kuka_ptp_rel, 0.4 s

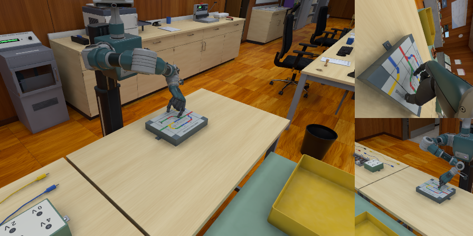R joints 101 1 -114 114 68 -105 105, 416 28 906, -4 -52 -85, 100 -6 -2, 38, tips 15 11 124, 15 83 125, 7 44 66, -10 42 57, -22 40 53. Torso joints 665. Base. Camera 1042 -793 1515, -50 69 -53, 79 61 4

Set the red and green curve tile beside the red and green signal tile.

PTP_REL {A1 2.17, A2 0.61, A3 1.54, A4 1.20, A5 2.13, A6 -0.61, A7 -0.48}
GRIP(39.8)
SET_middle({middle_x 0.0, middle_y -0.2, middle_z 5.0})
SET_ring({ring_x 0.2, ring_y -1.2, ring_z 6.1})
SET_little({little_x -0.5, little_y -0.2, little_z 2.5})
